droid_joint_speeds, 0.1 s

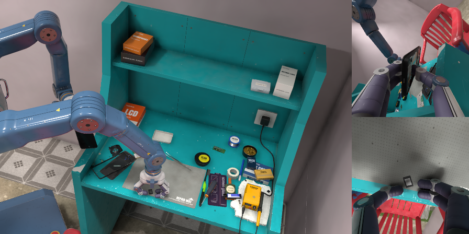R joints 118 23 81 -18 -36 22, 577 -383 1, 0 0 -100, 88 -47 0, 26, tips 0 -22 129, 12 21 131, -12 21 131. L joints 116 -12 116 103 -95 -158, 423 -54 155, 3 -100 -1, -38 0 -93, 0, tips 0 7 145, 12 -6 146, -12 -6 146. Torso joints 658. Camera 145 -1153 1218, 40 62 -67, 87 -48 8

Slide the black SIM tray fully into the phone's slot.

[0.00, 0.00, 0.00, 0.00, 0.00, 0.00, 0.84, 0.000, 0.033, -0.002, 0.000, -0.053, 0.005, 0.000, -0.053, 0.004, 0.00, 0.00, 0.00, 0.00, 0.00, 0.00, 1.00, 0.000, 0.000, 0.000, 0.000, 0.000, 0.000, 0.000, 0.000, 0.000, 0.000]
